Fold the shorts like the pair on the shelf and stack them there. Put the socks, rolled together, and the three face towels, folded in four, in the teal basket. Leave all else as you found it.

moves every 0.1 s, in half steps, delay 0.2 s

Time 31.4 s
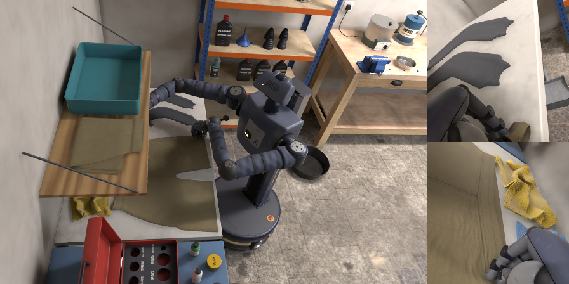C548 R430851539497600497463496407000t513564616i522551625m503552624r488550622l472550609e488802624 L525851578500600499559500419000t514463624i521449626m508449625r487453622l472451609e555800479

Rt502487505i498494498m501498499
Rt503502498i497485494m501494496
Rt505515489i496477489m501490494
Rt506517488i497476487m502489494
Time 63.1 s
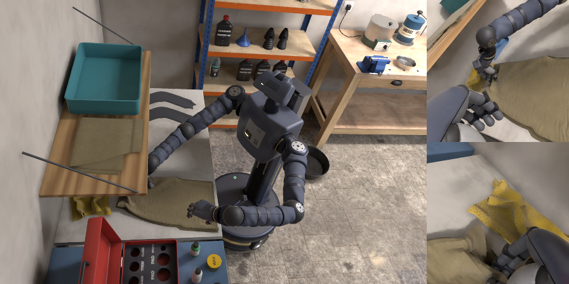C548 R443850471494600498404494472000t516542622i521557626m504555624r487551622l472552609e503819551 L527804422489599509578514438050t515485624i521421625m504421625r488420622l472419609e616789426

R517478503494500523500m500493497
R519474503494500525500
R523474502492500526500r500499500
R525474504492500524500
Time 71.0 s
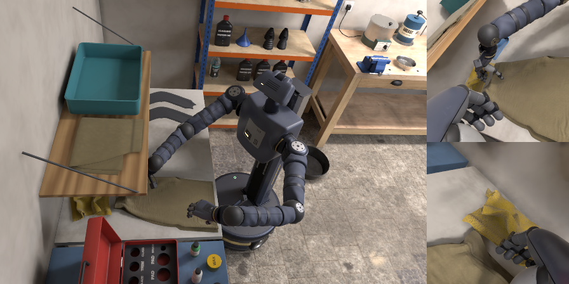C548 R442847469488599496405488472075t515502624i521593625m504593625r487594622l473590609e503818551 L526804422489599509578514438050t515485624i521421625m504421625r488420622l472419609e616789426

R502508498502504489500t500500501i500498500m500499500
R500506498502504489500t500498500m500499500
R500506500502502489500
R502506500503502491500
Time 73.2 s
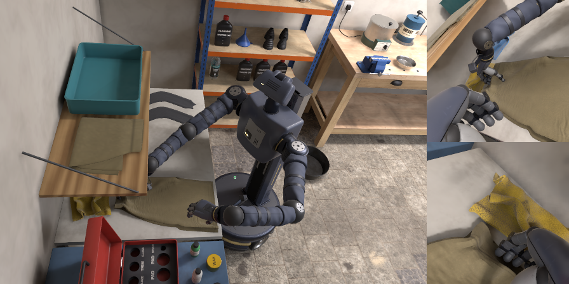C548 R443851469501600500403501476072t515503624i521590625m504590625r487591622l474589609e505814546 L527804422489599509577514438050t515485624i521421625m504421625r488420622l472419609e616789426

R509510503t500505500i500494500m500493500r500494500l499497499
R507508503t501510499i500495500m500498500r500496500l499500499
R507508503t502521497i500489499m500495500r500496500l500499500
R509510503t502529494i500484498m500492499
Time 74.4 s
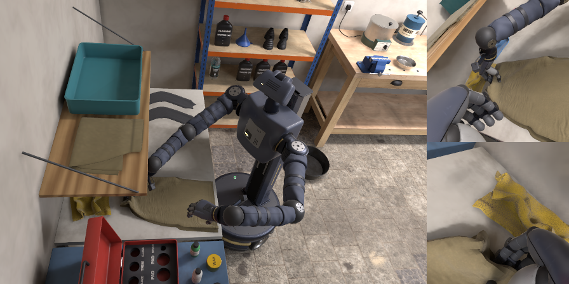C548 R447851470501600500403501476019t516535622i521567625m504570624r487567622l472568609e505817548 L527804422489599509577514438050t515485624i521421625m504421625r488420622l472419609e616789426

Rt499496501i500500501m500498501l500498500
Ri500501501
Rr500498499
Rl500499500
hold
Rt500505499i500497499m500497499
R507512503t501514496i500492498m500494499r500499500
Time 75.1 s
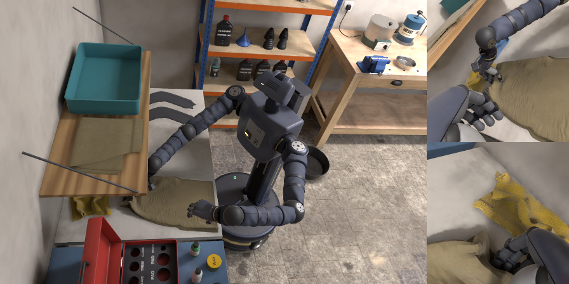C548 R447851470501600500403501476024t515529624i521567625m504569625r487563621l472565609e505817548 L527804422489599509577514438050t515485624i521421625m504421625r488420622l472419609e616789426

R509512503t502524492i500487497m500492498
R509512503t502523491i500488496m500492498r500499500l500499500
R509512503i500489497m501493498r500498500l500498500
R509512503t501512495i500491497r500497500l500497500
R509512504t501509497i499492498m500496499
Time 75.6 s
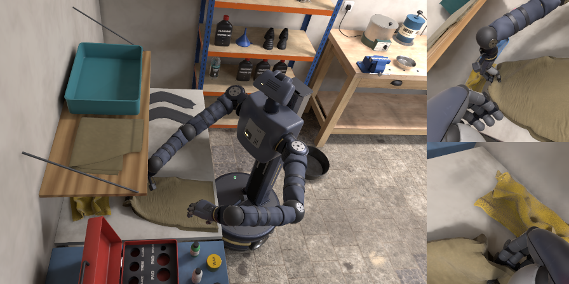C548 R448851470501600500403501476006t516542620i521561624m504564624r487563621l472564609e505819549 L527804422489599509577514438050t515485624i521421625m504421625r488420622l472419609e616789426

R509512504t501506498i499493498r500497500
R509512503t500503499i499494499m500497500
R509512503t500500501i500496499m500498500l500499500
R507512503t500498501i500497500
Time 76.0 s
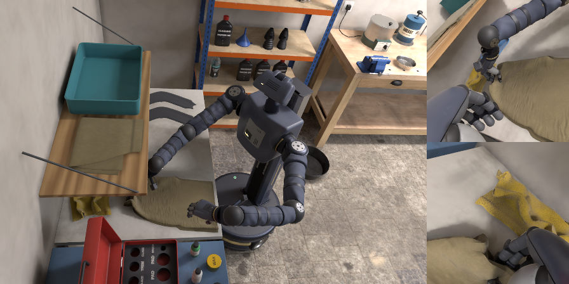C548 R450851471501600499403501476006t516542621i521562624m504563624r487560622l472561609e505820550 L527804422489599509577514438050t515485624i521421625m504421625r488420622l472419609e616789426

R505514503t500497501i500498500m500499500r500498500
Rt500496501i500499500l501499500
Rt499496501
Rt499496501i501500500
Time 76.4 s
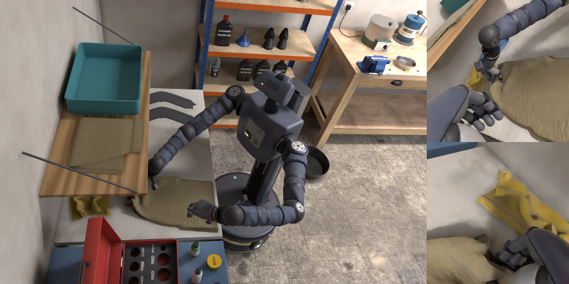C548 R450851471501600499403501476009t516539622i521562625m504563624r487559622l472561609e505820550 L527804422489599509577514438050t515485624i521421625m504421625r488420622l472419609e616789426

Rm500500501
Rt500498501
Rt500498501
hold
hold
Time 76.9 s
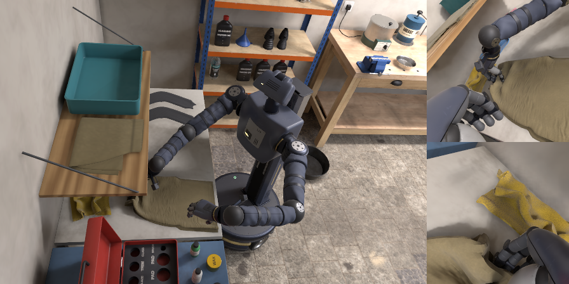C548 R450851471501600499403501476014t515534624i521562625m504563625r487558622l473560609e505820550 L527804422489599509577514438050t515485624i521421625m504421625r488420622l472419609e616789426

Ri500501500
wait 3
Rt500498501i500500501
hold
Rt500499500
Rt500508498i500496499m500497500r500499500l500499500
R500512502t502518493i499490497m500494498r500498500
Rt503528488i499485494m500492497
Ri499486495m501492497
R502512502
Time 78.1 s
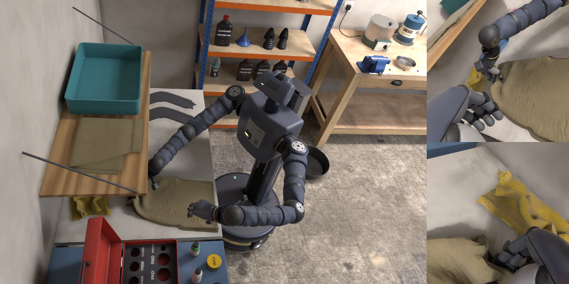C548 R450851471501600500403501476005t515540622i521559624m504561624r487557622l473559609e505820550 L527804422489599509578514438050t515485624i521421625m504421625r488420622l472419609e616789426

Ri500486495l500499500
Rt503522490r500499500
Rm500492497r500498500
Ri499485494l500499500
Rt503522489
R500502500500500500500l500499500
hold
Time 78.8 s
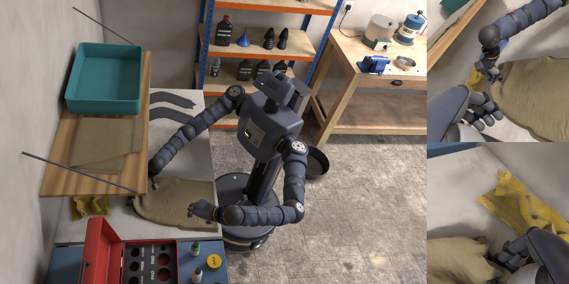C548 R450851471501600500403501476003t516542622i521559625m504560625r487556622l473557609e505820550 L527804422489599509577514438050t515485624i521421625m504421625r488420622l472419609e616789426

R502506502500500502500m500492497
R505498503499500508500
R507488505497498515500
R509480503495498519500t503522489
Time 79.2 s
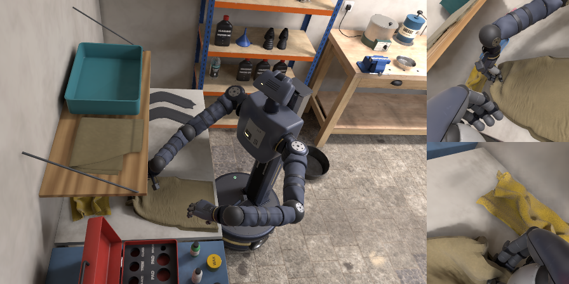C548 R451850471498600499403498476003t516542622i521559625m504559625r487556622l473557609e504822551 L527804422489599509578514438050t515485624i521421625m504421625r488420622l472419609e616789426

R511474502496498521500i499484494
R513472502496498521500
R514472501494498521500
R517474503494496521500t503522489r500498500l500499500
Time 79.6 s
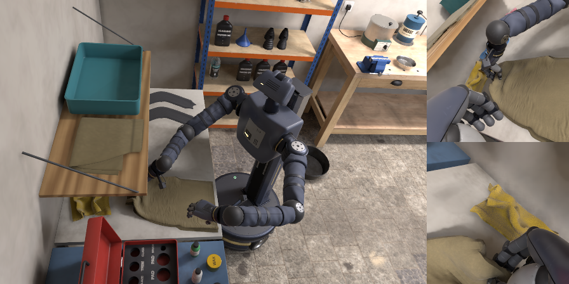C548 R452845471483598496405482474002t516542622i522559625m504559625r487556622l473557609e504826555 L527804422489599509578514438050t515485624i521421625m504421625r488420622l472419609e616789426

R519472503495496519500m501492497
R521470502495498515500
R523470504496498511500
R527470505497496509500
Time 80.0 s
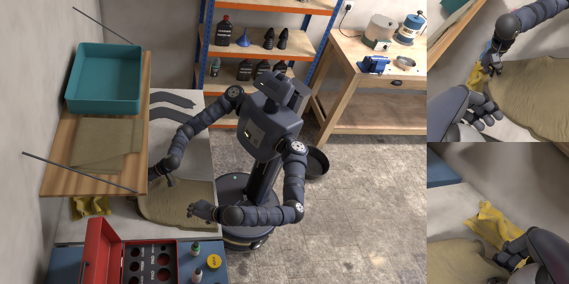C548 R456839472469595491409468473002t516542622i522559625m504559625r487555622l473556609e503829559 L526804422489599509578514438050t515485624i521421625m504421625r488420622l472419609e616789426

R531466505497496509500
R537464503497498507500
R541464505499498504500
R537470503501496504500
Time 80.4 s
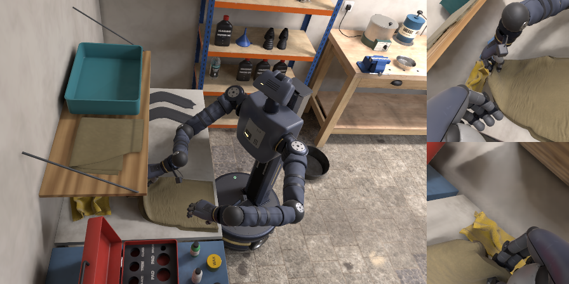C548 R463831473463592488412461472002t516542622i522559625m505559625r487554622l473556609e503829560 L526804422489599509578514438050t515485624i521421625m504421625r488420622l472419609e616789426

R525478504e496492499
R513488502e496492499
hold
hold
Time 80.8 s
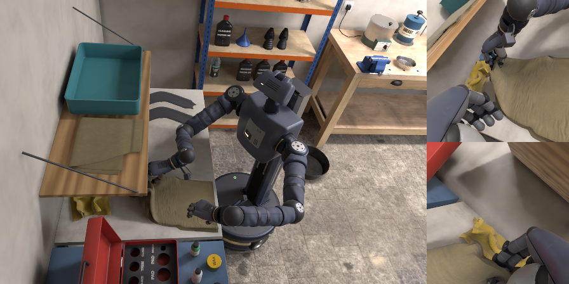C548 R468827473462592488413460471002t516542622i522559625m505559625r487554622l473556609e502828559 L527804422489599509578514438050t515485624i521421625m504421625r488420622l472419609e616789426

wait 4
R508494501
R517486503500498498500
R531474505
R542466507500498498500
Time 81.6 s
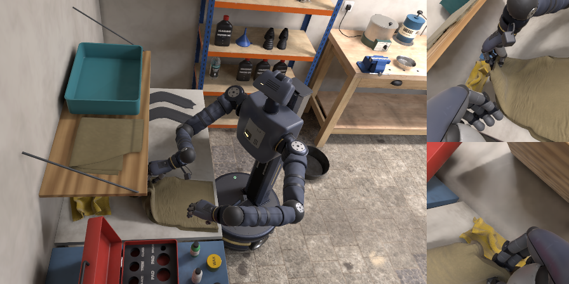C548 R469827473462592488413460470002t516542622i522559625m505559625r487554622l473556609e502828559 L526804422489599509578514438050t515485624i521421625m504421625r488420622l472419609e616789426

R550464505501498496500
R550468507501498496500
R550474507501498496500
R550480507501498496500
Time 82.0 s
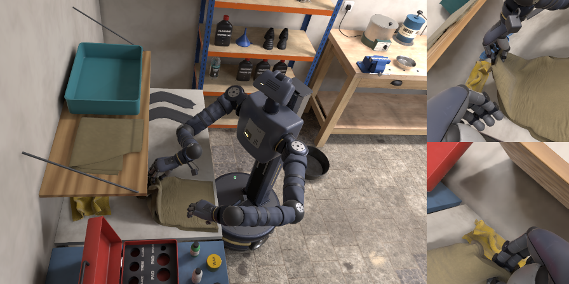C548 R478820474465593487413463469002t516542622i522559625m505559625r487554622l473556609e503826556 L526804422489599509578514438050t515485624i521421625m504421625r488420622l472419609e616789426

R552484505501498496500
R552490505t502522489e507494484
R546494506502498498500e506494489
R546494498500496498500e472446503
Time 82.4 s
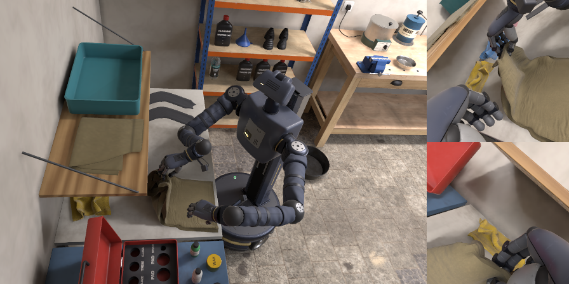C548 R489816476468594487412465467002t517542622i522559625m505559625r487554622l473556609e505826552 L526804422489599509578514438050t515485624i521421625m504421625r488420622l472419609e616789426

R547500500501498496500e435382524
R545508510503502495500e441368523
R547514514503504493500e469398510
R553516511503502493500e489430498
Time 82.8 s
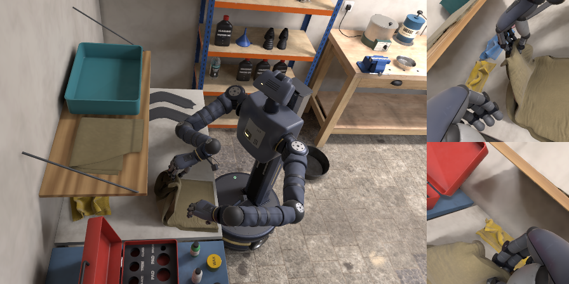C548 R499816476469594488412466466002t516542622i522559625m505559625r487554622l473556609e497807555 L526804421489599509578514438050t515485624i521421625m504421625r488420622l472419609e616789426

R552518507503500493500e500444490
R554520505e504450487
R552522507501500496500e507462484
R550520507501500496500e511474482
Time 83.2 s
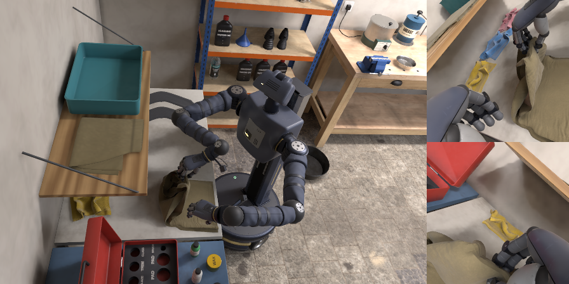C548 R510820478472595489411470466002t516542622i522559625m505559625r487554622l473556609e496794553 L527805421489599509578514438050t515485624i521421625m504421625r488420622l472419609e616790426

R546522506501500496500e513480481 Le502494500
R543528504501500496500e513488481
R543532504501500496500e513492481
R541536505e516490479
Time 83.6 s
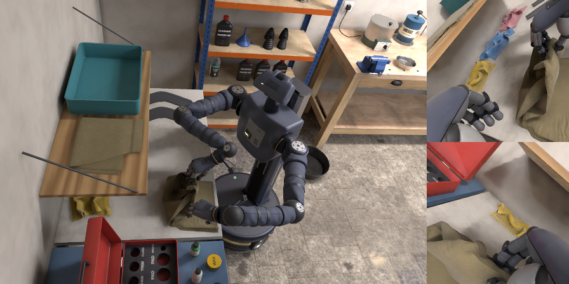C548 R520825479475596490410473466002t516542622i522559625m505559625r487554622l473556609e499790549 L527805422489599509577514438050t515485624i521421625m504421625r488420622l472419609e617789426

R540540505502498498500t502523489e518484478
R537544503e518486478
R533540502502500498500e515498481
R523530504i498483494m500491496e512508486
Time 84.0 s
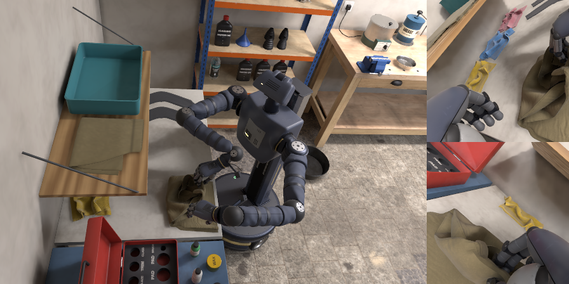C548 R529834480476597490410474466002t516542622i522559625m505559625r487554622l473556609e502787544 L527805422489599509578514438050t515485624i521421625m504421625r488420622l472419609e617789426

R513518502
R506506501l500499500
Rr500499499
R500498500500500498500i498483493
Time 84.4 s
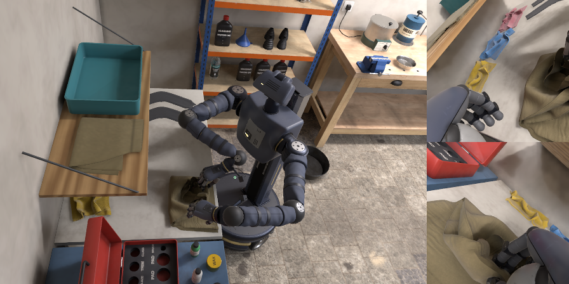C548 R534839481477597491409475466002t516542622i522559626m504559625r487554622l473556609e504789542 L526804421489599509578514438050t515485624i521421625m504421625r488420622l472419609e617789426

Rt502524488
hold
hold
hold
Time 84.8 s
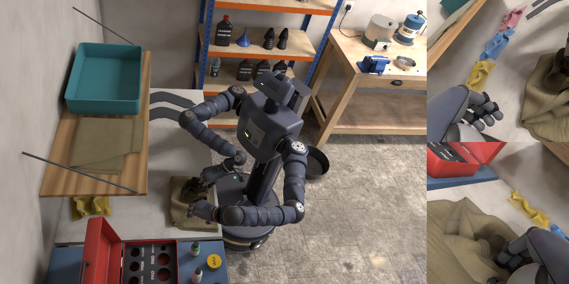C548 R534839481478597491409476466002t516542622i521559625m504559625r487554621l473555609e504789542 L526804422489599509578514438050t515485624i521421625m504421625r488420622l472419609e617789426

R502500502
R505502503
R509504504500500502500
R517506505
R526510508499500504500
R530514509e519498480
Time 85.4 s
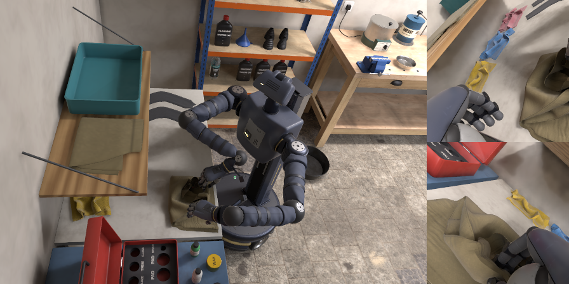C548 R535840481477597491409475466002t516542622i521559625m504559625r487554621l473555609e505789541 L526804422489599509578514438050t515485624i521421625m504421625r488420622l472419609e617789426

R528516509499500504500e521488480 Le500504500
R526518508497500505500e521486480
R526520508499500504500e523490480
R519514505499500504500e521490482
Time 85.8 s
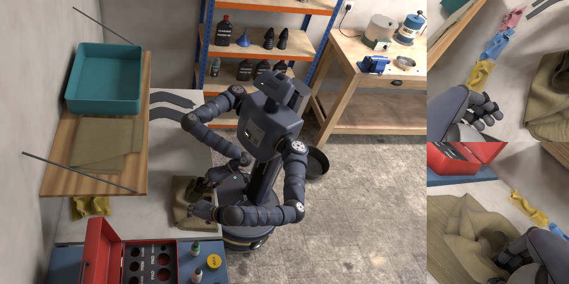C548 R541843483474596490410472466002t516542622i521559626m504559625r487554621l473555609e510788537 L527804422489599509578514438050t515485624i521421625m504421625r488420622l472419609e617789426

R511508504e512496490
R505502503
R502502502
hold
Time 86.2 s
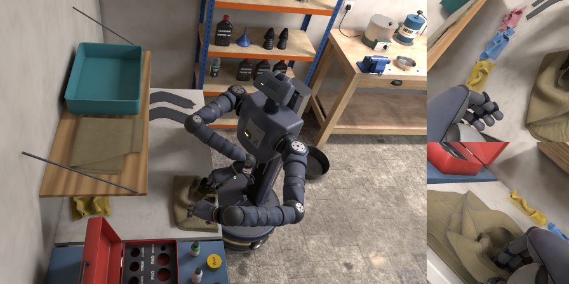C548 R544846484471595489411469467002t516542622i521559626m504559625r487554621l473555609e512787534 L527804421489599509577514438050t515485624i521421625m504421625r488420622l472419609e617789426

hold
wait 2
Rt503523489
Rt501512494i500491496m500498498r500506501l499506501
Rt500490501i500507500m500511500r500517501l498516501
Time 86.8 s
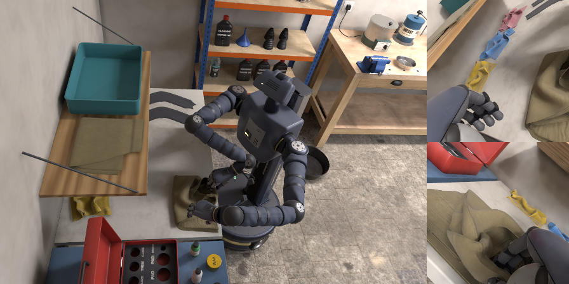C548 R544846484472595489411470467002t516542622i521559626m504559625r487554621l473555609e512787534 L526804422489599509578514438050t515485624i521421625m504421625r488420622l472419609e617789426

Rt499474502i500519500m500515500r501519500l499520501
Rt499471502i500520500m500517500r501520499l500519499
Rt499478501m500513500l501513499
Rt500491500m500507500r500507500l501508499
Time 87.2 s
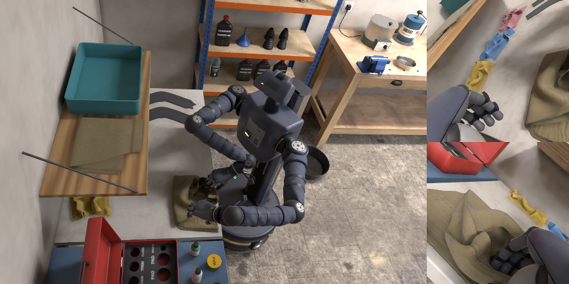C548 R544846484472595489411470467036t515522624i521575626m504573625r488573622l471574610e512787534 L527804422489599509578514438050t515485624i521421625m504421625r488420622l472419609e617789426

Rt500498500i500501500
hold
Ri500499500
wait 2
R500492500502498498500
R498484500503498493500
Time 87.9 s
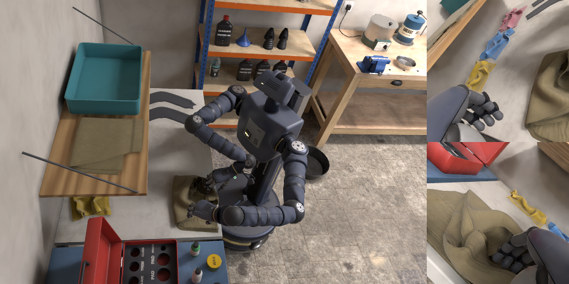C548 R544846484472595489411470467051t515514624i521579625m504580625r488580622l472582610e512787534 L527804422489599509578514438050t515485624i521421625m504421625r488420622l472419609e617789426

R496472503504498489500
R493462505505496485500
R491458508505494485500
R489460508506494487500
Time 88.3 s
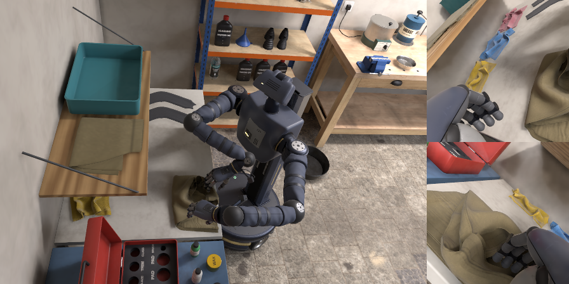C548 R544842484478597491410476464051t515514624i521579625m504580625r488580622l472582610e509785538 L527804421489599509577514438050t515485624i521421625m504421625r488420622l472419609e617789426

R488462512504494489500e477472531
R484464515504494491500e479462532
R477466518505494493500e478454538
R473468519503494493500e480446544
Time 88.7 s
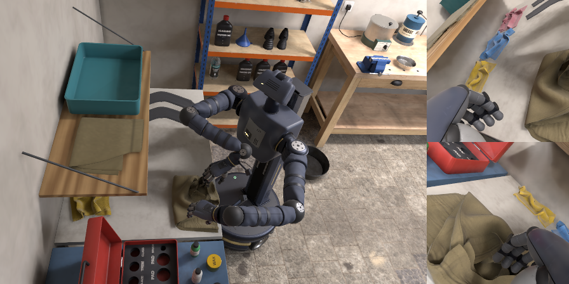C548 R542833486487599494410486460051t515514624i521579625m504580625r488580622l472582609e504779544 L527805421489599509578514438050t515485624i521421625m504421625r488420622l472419609e616789426

R468470524503496495500e480446548
R464470527503494495500e480444556
R461474529501494496500e479450563
R461476531502494498500e477468563
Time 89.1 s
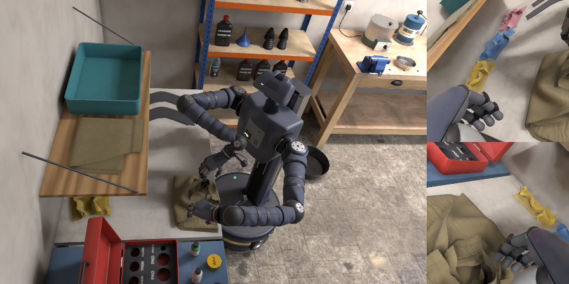C548 R536827491492600496411491456051t515514624i521579625m504580625r488580622l472582609e499767555 L526804422489599509578514438050t515485624i521421625m504421625r488420622l472419609e616789426

R470482524e480488546
R480490516500498500500e485496531
R491496506
hold
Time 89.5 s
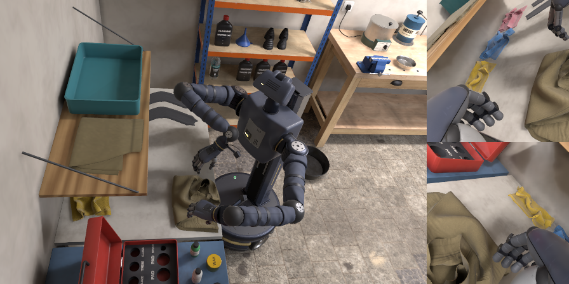C548 R528822497494600497412493452051t515514624i521579625m504580625r488580622l472582609e495763565 L526804422489599509578514438050t515485624i521421625m504421625r488420622l472419609e616789426

R500500500500500500500
hold
R498500500t500504500i500496500m500496500r500496500l500497500
R493500495t500512500i500488500m500488500r500488500l500489500
R487500486502502498500i500488500r500488500
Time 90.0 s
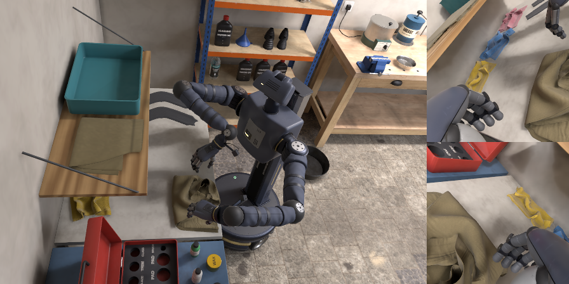C548 R528822497494600496413493452051t515514624i521579625m504580625r488580622l472582609e495763566 L526804422489599509578514438050t515485624i521421625m504421625r488420622l472419609e616789426

R475502476503506495500t500511500i500488500m500488500r500487500l500490500
R467506465503508493500t500509500i500493500m500490500r500494500l500490500
R465510462501508494500t500508500i500495500m500495500r500494500l500495500
R465512464501506496500t500502500i500496500m500496500l500495500
